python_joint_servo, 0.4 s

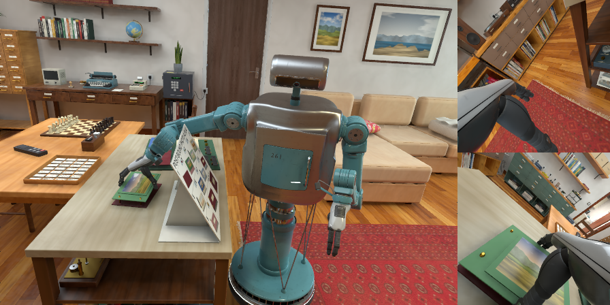R joints -12 68 26 122 34 -104 92, 383 -552 834, 0 0 -100, 19 -98 0, 96, tips 15 -22 117, 22 117 117, 4 115 121. L joints 6 11 -13 144 1 -108 17, 368 195 760, -17 0 -99, -99 0 17, 96, tips 15 12 123, 21 -106 124, 4 -106 125. Torso joints 199. Base. Camera 1284 28 1388, -91 -22 -36, -26 96 6
right.servo_j([-0.209, 1.179, 0.447, 2.130, 0.598, -1.809, 1.610])
right.gripper.move(0.096)
right.move_thumb(0.015, -0.022, 0.117)
right.move_index(0.022, 0.117, 0.117)
right.move_middle(0.004, 0.115, 0.121)
left.servo_j([0.103, 0.185, -0.226, 2.510, 0.023, -1.880, 0.298])
left.gripper.move(0.096)
left.move_thumb(0.015, 0.012, 0.123)
left.move_index(0.021, -0.106, 0.124)
left.move_middle(0.004, -0.106, 0.125)
torso.move(0.199)
base.move(0.000, 0.000, 0.000)

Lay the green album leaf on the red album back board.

right.servo_j([-0.196, 1.187, 0.426, 2.124, 0.600, -1.804, 1.620])
right.move_thumb(0.015, -0.018, 0.118)
right.move_index(0.021, 0.112, 0.119)
right.move_middle(0.005, 0.109, 0.122)
